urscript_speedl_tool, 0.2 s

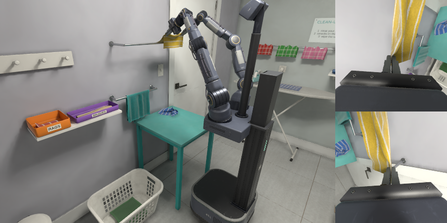R 128 34 1736, -60 57 56, -42 -82 39, 2. L -4 34 1594, -60 57 56, 42 82 -39, 3. Base. Camera 796, 0 40 92, 100 -1 0

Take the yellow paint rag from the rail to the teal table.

speedl(in_tool([0.003, -0.045, -0.106, 0.11, 0.00, 0.00]), a=5) # right
rq_move(247) # right
speedl(in_tool([-0.004, 0.044, -0.110, -0.09, 0.01, -0.01]), a=5) # left
rq_move(247) # left
set_base([0.000, 0.000, 0.00])
